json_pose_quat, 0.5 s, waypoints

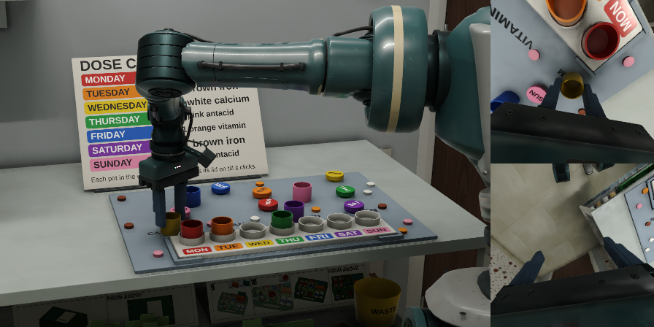R 396 -129 239, 0 0 -100, 0 100 0, 110. L 304 586 40, 1 0 -100, -79 61 -1, 39. Base. Camera -1117 333 641, 94 7 -32, 8 -100 1
{"right": {"position": [0.396, -0.129, 0.239], "rotation": [0.000, 0.000, -1.000, 0.000], "gripper": 0.110}, "left": {"position": [0.304, 0.586, 0.040], "rotation": [0.002, -0.439, 0.898, -0.003], "gripper": 0.039}, "base": [0.000, 0.000, 0.000]}

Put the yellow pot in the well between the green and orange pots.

{"left": {"position": [0.300, 0.550, 0.087], "gripper": 0.035}}
